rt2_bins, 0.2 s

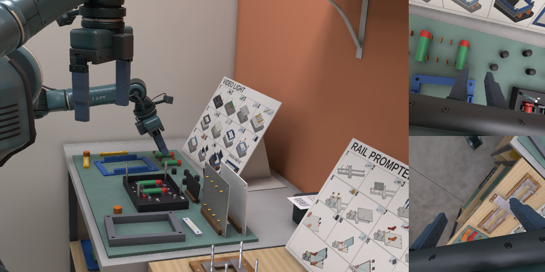R 332 -270 409, 0 0 -100, 43 90 0, 110. L 433 560 78, 41 10 -91, 25 -97 1, 28. Base. Camera 421 -1160 620, 8 96 -28, 100 -7 4

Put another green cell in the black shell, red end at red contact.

0 128 128 128 128 128 128 0 140 149 124 128 128 128 189 128 128 128
